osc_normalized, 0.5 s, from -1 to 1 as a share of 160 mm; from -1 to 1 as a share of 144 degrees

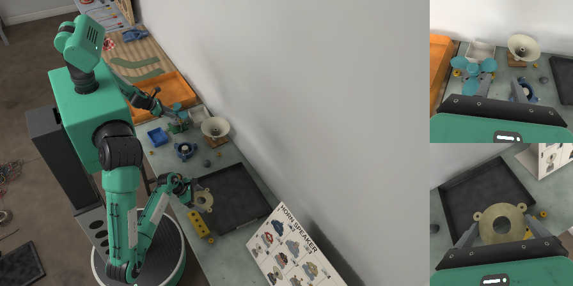R 340 -242 929, 59 -25 -77, -39 -92 0, 106. L 423 287 996, 74 -13 -66, -12 -99 6, 44. Base. Camera 32 -954 2183, 31 59 -75, 88 -47 0

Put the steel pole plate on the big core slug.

[0.043, 0.428, 0.029, 0.000, -0.001, 0.142, -0.74, -0.001, 0.002, 0.000, 0.000, 0.000, 0.000, 0.20, 0.000, 0.000, 0.000]
